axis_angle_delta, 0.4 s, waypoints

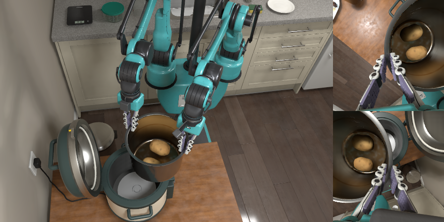R 454 -368 460, 11 -6 -99, -58 -81 -2, 11. L 584 -185 463, 11 -9 -99, -58 -82 1, 11. Camera 1132 -383 1399, -61 13 -78, 17 98 4

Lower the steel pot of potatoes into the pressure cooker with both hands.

right position: 0.5 -6.9 -1.0; rotation: -0.11 0.06 -0.99 7.5; gripper: 0.0
left position: 2.7 -8.6 -1.1; rotation: -0.01 -0.05 -1.00 7.5; gripper: 0.0
